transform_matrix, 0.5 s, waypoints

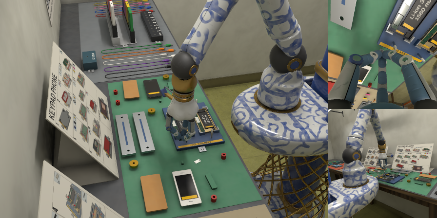R 435 93 67, 0 0 -100, -100 9 0, 1, tips 0 -10 147, 6 4 147, -8 4 147. Base. Camera 662 822 768, -18 -77 -62, -97 23 -1
matrix: -0.089 -0.996 0.001 0.435 -0.996 0.089 -0.002 0.093 0.001 -0.001 -1.000 0.067; gripper: 0.001; thumb: 0.000 -0.010 0.147; index: 0.006 0.004 0.147; middle: -0.008 0.004 0.147
base: 0.000 0.000 0.000

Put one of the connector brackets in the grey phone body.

matrix: -0.015 -1.000 -0.007 0.425 -1.000 0.015 0.001 0.021 -0.001 0.007 -1.000 0.047; gripper: 0.000; thumb: 0.000 -0.006 0.145; index: 0.003 0.001 0.145; middle: -0.003 0.002 0.145
